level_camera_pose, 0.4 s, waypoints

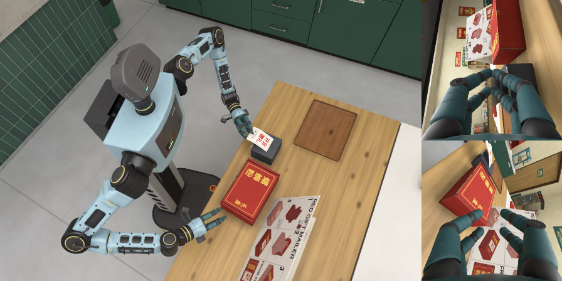R -94 1126 289, 76 37 53, 48 -87 -9, 28, tips 18 -22 131, 19 22 131, -19 22 131, -19 -22 131. L 46 1192 687, 37 11 -92, -4 99 11, 0, tips 18 7 130, 19 -6 131, -19 -7 131, -19 6 131. Base. Camera 2088, -10 87 48, 99 11 0
R476782322576537553548413491028t500500500i500500500m500500500r500500500 L512798422537511408496599511000t500500500i500500500m500500500r500500500 B500500500

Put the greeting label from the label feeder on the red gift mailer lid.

L511793422537511408496599510000t500497498i500504498m500505498r500495498
